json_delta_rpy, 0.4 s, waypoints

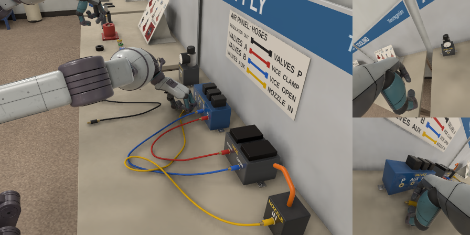R 942 -47 2, 22 -3 -97, 53 -83 15, 7, tips 25 38 133, 27 77 135, 9 54 93. L 677 377 282, 0 0 -100, -90 -44 0, 13, tips 24 -35 133, 26 -82 135, 8 -54 93. Base. Camera 515 -1001 678, 31 76 -56, 92 -38 -1

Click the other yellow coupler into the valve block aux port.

{"right": {"position": {"x": -0.1, "y": -0.2, "z": -3.2}, "grip": 0.00, "thumb": {"thumb_x": 0.0, "thumb_y": 4.1, "thumb_z": -0.2}, "index": {"index_x": 1.0, "index_y": -8.2, "index_z": 0.1}, "middle": {"middle_x": 0.0, "middle_y": 0.0, "middle_z": 0.2}}, "left": {"position": {"x": 0.3, "y": -0.1, "z": -0.1}, "thumb": {"thumb_x": 0.3, "thumb_y": 0.2, "thumb_z": 0.4}, "index": {"index_x": 0.1, "index_y": 0.4, "index_z": 0.4}, "middle": {"middle_x": -0.8, "middle_y": 0.0, "middle_z": -0.4}}}
